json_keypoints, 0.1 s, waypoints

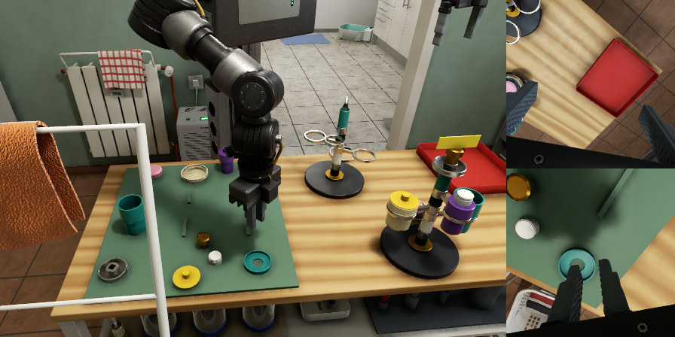R 616 -329 105, -1 1 -100, -36 93 1, 20. L 563 264 393, 0 0 -100, 0 100 0, 110. Base. Camera 1111 -619 647, -71 40 -58, 50 87 0
{"right": {"points": [616.9, -330.2, 225.0, 622.9, -347.9, 104.8, 608.8, -311.0, 105.1]}, "left": {"points": [562.6, 264.0, 513.1, 562.5, 329.0, 393.2, 562.6, 199.0, 393.1]}, "base": [0.0, 0.0, 0.000]}

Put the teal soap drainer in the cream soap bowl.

{"right": {"points": [652.7, -346.0, 181.0, 659.1, -364.5, 60.9, 646.0, -327.2, 61.0]}, "left": {"points": [562.6, 264.4, 513.2, 562.4, 329.4, 393.2, 562.5, 199.4, 393.2]}}
